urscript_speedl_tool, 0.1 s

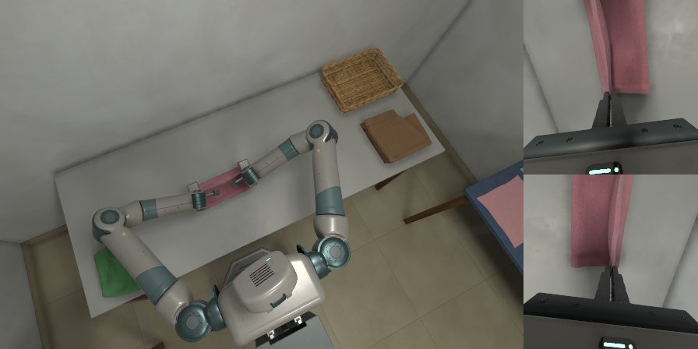R -56 1444 523, -18 91 38, -39 -42 82, 4. L -279 1442 410, -18 91 38, 38 42 -82, 4. Base. Camera 1519, 3 94 33, 100 -3 0

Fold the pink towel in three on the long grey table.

speedl(in_tool([0.004, -0.074, 0.028, -0.33, 0.02, 0.02]), a=5) # right
rq_move(255) # right
speedl(in_tool([0.002, 0.075, 0.020, 0.32, 0.02, -0.01]), a=5) # left
rq_move(255) # left
set_base([0.000, 0.000, 0.00])
